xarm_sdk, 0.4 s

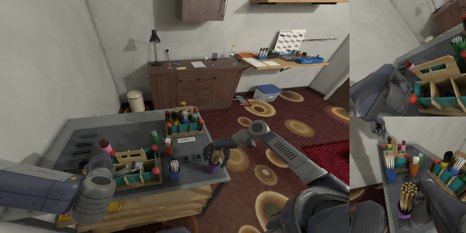R 376 -244 97, -39 32 -87, 64 77 0, 62, tips 15 9 124, 24 85 125, 6 86 125, -10 40 66, -21 40 59. L 373 192 172, 22 11 -97, -88 -40 -24, 0, tips 21 -44 80, 18 -46 124, 6 -44 75, -10 -40 66, -22 -38 60. Base. Camera 116 -14 647, 73 -12 -67, -16 -99 0
right.set_servo_cartesian([375.7, -243.6, 97.4, -179.8, -30.1, 140.2])
right.set_gripper_position(546)
right.move_thumb(14.8, 8.6, 124.3)
right.move_index(23.9, 85.0, 125.2)
right.move_middle(6.4, 85.5, 124.9)
right.move_ring(-9.7, 40.4, 65.9)
right.move_little(-21.1, 39.5, 59.1)
left.set_servo_cartesian([372.9, 192.1, 171.9, -166.1, 0.5, -65.4])
left.set_gripper_position(0)
left.move_thumb(21.4, -44.1, 80.2)
left.move_index(17.7, -46.4, 124.1)
left.move_middle(6.2, -43.6, 74.5)
left.move_ring(-9.6, -40.4, 66.2)
left.move_little(-22.2, -38.4, 59.6)
base.move(0.0, 0.0, 0.0)

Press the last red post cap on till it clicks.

right.set_servo_cartesian([375.7, -243.3, 97.4, -179.7, -30.1, 140.2])
right.set_gripper_position(548)
right.move_thumb(14.9, 8.5, 124.3)
right.move_index(23.9, 85.2, 125.1)
right.move_middle(6.4, 85.7, 124.9)
right.move_ring(-9.7, 40.4, 66.0)
right.move_little(-20.9, 39.5, 59.1)
left.set_servo_cartesian([372.4, 228.3, 142.4, -165.9, 1.0, -60.4])
left.move_thumb(21.8, -44.9, 80.2)
left.move_index(17.3, -47.6, 124.4)
left.move_middle(6.3, -43.8, 74.5)
left.move_ring(-9.8, -39.7, 66.8)
left.move_little(-22.0, -38.4, 60.0)
base.move(0.0, -0.1, 0.0)
